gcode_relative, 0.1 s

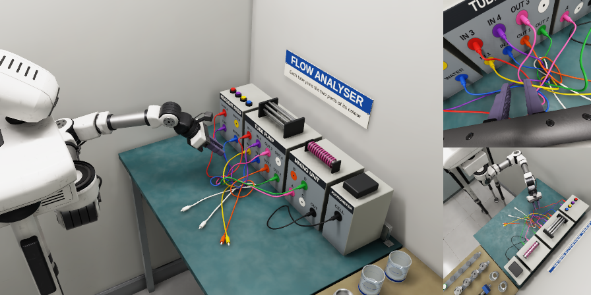R 753 129 127, 67 -26 -70, -37 -93 -1, 23. Base. Camera 149 -954 1028, 40 71 -58, 87 -49 0

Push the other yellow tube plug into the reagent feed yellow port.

G91 G1 X-12.3 Y-23.3 Z4.7 A-0.1 B0.2 C-7.0 S26.3
